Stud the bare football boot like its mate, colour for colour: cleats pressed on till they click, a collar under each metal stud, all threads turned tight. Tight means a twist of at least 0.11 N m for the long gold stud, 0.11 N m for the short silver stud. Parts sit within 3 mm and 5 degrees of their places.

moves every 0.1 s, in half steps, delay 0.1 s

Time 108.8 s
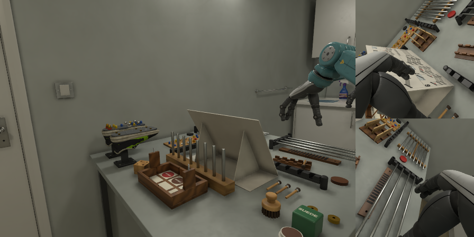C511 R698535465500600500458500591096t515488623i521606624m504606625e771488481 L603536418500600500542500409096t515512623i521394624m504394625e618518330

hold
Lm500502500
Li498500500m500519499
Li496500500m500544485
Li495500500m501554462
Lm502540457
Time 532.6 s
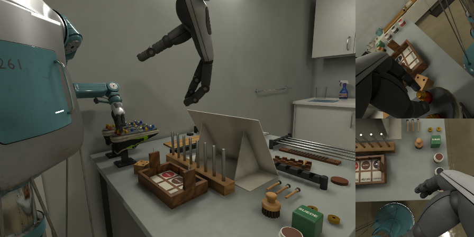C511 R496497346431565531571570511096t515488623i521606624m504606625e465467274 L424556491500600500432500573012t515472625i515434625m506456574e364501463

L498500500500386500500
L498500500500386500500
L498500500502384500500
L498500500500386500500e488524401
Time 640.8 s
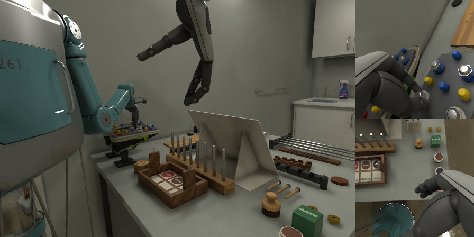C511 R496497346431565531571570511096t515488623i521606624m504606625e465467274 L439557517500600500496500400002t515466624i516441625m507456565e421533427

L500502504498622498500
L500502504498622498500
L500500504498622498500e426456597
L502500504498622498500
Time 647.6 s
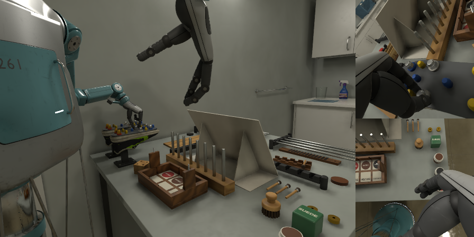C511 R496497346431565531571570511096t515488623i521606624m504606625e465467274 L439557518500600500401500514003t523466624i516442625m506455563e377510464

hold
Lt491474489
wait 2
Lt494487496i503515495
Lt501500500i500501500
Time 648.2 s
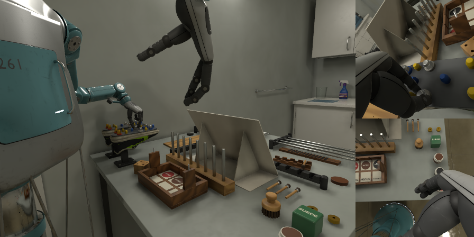C511 R496497346431565531571570511096t515488623i521606624m504606625e465467274 L439557518500600500403500526003t524467624i516442625m506455563e379508468

Lt500501500i500499500
Lt500501500i500499500
Lt499502500i500498500
Lt499502500i500498500
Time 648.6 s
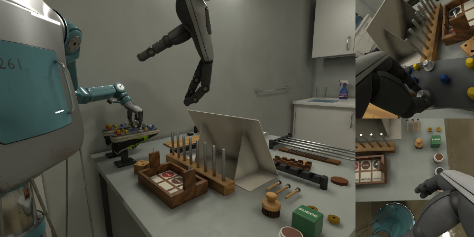C511 R496497346431565531571570511096t515488623i521606624m504606625e465467274 L439557518500600500403500526007t525469624i516439626m506455563e379508468

Lt499504499i500496499
hold
Lt497501500m500501503
Lt494500501i499498500m500501504
Lt494500501m500503506
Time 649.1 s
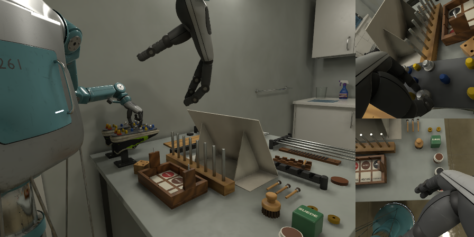C511 R496497346431565531571570511096t515488623i521606624m504606625e465467274 L439557518500600500404500526012t523472623i516436625m506455563e379508468

Lt495500501m500500507
Lm500500505
Lt498500500
Lm500500502
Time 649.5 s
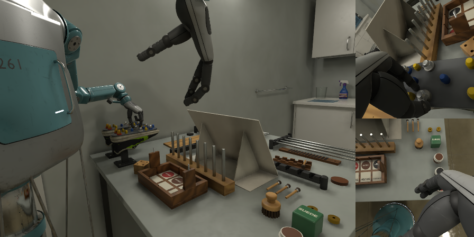C511 R496497346431565531571570511096t515488623i521606624m504606625e465467274 L439557518500600500404500526012t517472625i515434625m506457571e379508468

L500496500m500500502
L502480500500498500500m500500502
L504462500500492500500m500499502
L512466497500474500500
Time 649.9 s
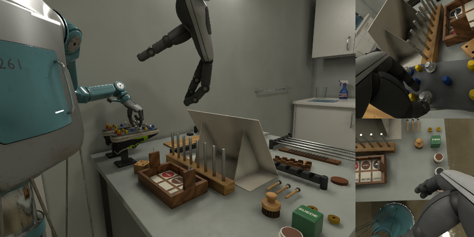C511 R496497346431565531571570511096t515488623i521606624m504606625e465467274 L440555518500600500403500525012t516472624i515434625m507457573e379508468

L518480497500454500500
L518490497500444500500
L518494497500442500500e493530462
L518496497500444500500e501530464
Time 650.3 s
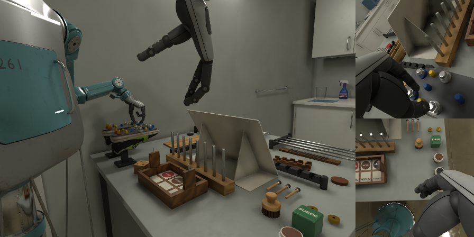C511 R496497346431565531571570511096t515488623i521606624m504606625e465467274 L443550517500600500400500493012t516472624i515434625m507456574e376510464

L518498497500444500500
L516498497500444498500
L516498497500442498500
L518496497500442500500
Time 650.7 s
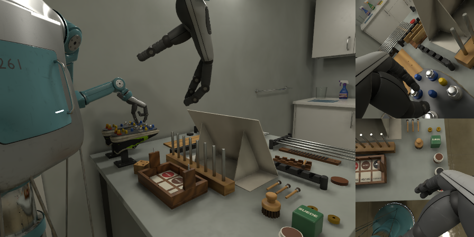C511 R496497346431565531571570511096t515488623i521606624m504606625e465467274 L446550516500600500411500454012t516472624i515434625m507456574e376516457

L518498497500442500500
L516498499500444500500
L516498499500444500500
L516498497500442500500
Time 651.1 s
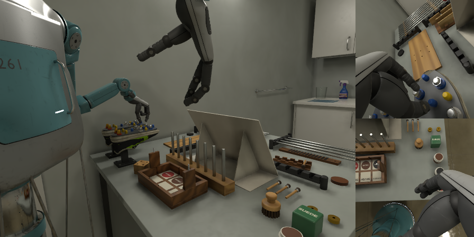C511 R496497346431565531571570511096t515488623i521606624m504606625e465467274 L450549516500600500437500422012t516472624i515434625m507456574e383522451

L518498497500442500500
L518498497500444500500
L516500499500444502500
L516500499500444502500
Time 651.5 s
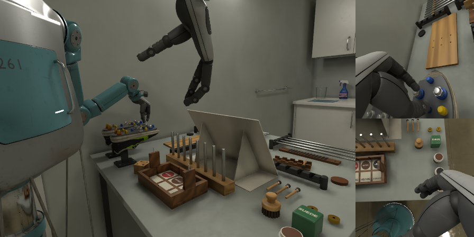C511 R496497346431565531571570511096t515488623i521606624m504606625e465467274 L453549515501600500474500403012t516472624i515434625m507456574e394527447

L518498499500444502500
L522500496500448500500
L526502496500456500500
L518502497500474500500
